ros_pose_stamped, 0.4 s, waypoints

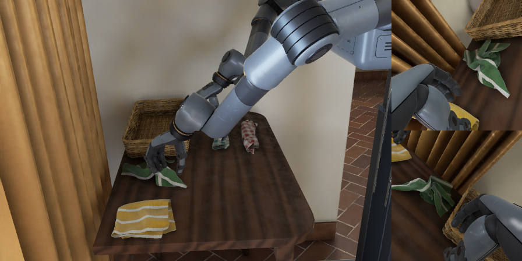R 490 -197 135, 1 0 -100, 100 8 1, 37, tips 16 20 124, 26 73 125, 6 73 125, -15 74 121. L 601 92 118, 0 -1 -100, -81 58 0, 41, tips 17 -18 124, 26 -76 124, 6 -76 125, -15 -77 121. Base. Camera 538 1063 648, -1 -92 -40, -100 3 -4
right_pose: {position: {x: 0.4901, y: -0.1975, z: 0.1355}, orientation: {x: 0.678, y: 0.735, z: 0.003, w: 0.002}}
right_gripper: {position: 0.0370}
right_thumb: {thumb_x: 0.0165, thumb_y: 0.0199, thumb_z: 0.1237}
right_index: {index_x: 0.0259, index_y: 0.0734, index_z: 0.1246}
right_middle: {middle_x: 0.0056, middle_y: 0.0734, middle_z: 0.1245}
right_ring: {ring_x: -0.0150, ring_y: 0.0738, ring_z: 0.1207}
left_pose: {position: {x: 0.6013, y: 0.0923, z: 0.1184}, orientation: {x: 0.457, y: -0.890, z: 0.003, w: 0.003}}
left_gripper: {position: 0.0414}
left_thumb: {thumb_x: 0.0170, thumb_y: -0.0179, thumb_z: 0.1236}
left_index: {index_x: 0.0262, index_y: -0.0757, index_z: 0.1243}
left_middle: {middle_x: 0.0056, middle_y: -0.0759, middle_z: 0.1246}
left_ring: {ring_x: -0.0152, ring_y: -0.0766, ring_z: 0.1206}
base: {forward: 0.0000, left: 0.0000, turn_left: 0.000}

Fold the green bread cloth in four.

right_pose: {position: {x: 0.4898, y: -0.1972, z: 0.1354}, orientation: {x: 0.678, y: 0.735, z: 0.003, w: 0.002}}
right_gripper: {position: 0.0372}
right_thumb: {thumb_x: 0.0166, thumb_y: 0.0202, thumb_z: 0.1237}
right_index: {index_x: 0.0258, index_y: 0.0730, index_z: 0.1245}
right_middle: {middle_x: 0.0056, middle_y: 0.0735, middle_z: 0.1245}
right_ring: {ring_x: -0.0148, ring_y: 0.0734, ring_z: 0.1207}
left_pose: {position: {x: 0.5965, y: 0.0764, z: 0.1170}, orientation: {x: 0.372, y: -0.928, z: 0.002, w: -0.010}}
left_gripper: {position: 0.0305}
left_thumb: {thumb_x: 0.0170, thumb_y: -0.0246, thumb_z: 0.1231}
left_index: {index_x: 0.0261, index_y: -0.0732, index_z: 0.1242}
left_middle: {middle_x: 0.0056, middle_y: -0.0737, middle_z: 0.1246}
left_ring: {ring_x: -0.0152, ring_y: -0.0736, ring_z: 0.1206}
